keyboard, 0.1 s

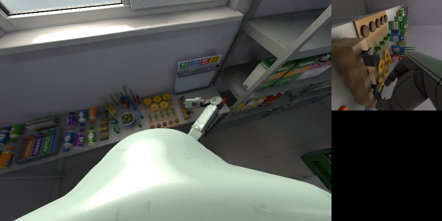R 165 759 521, -21 64 74, -96 -1 -27, 21, tips 19 28 149, 20 84 150, 8 52 89, -13 49 80. Base. Camera 1679, 0 87 50, 100 0 0

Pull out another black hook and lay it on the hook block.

> f2 w1
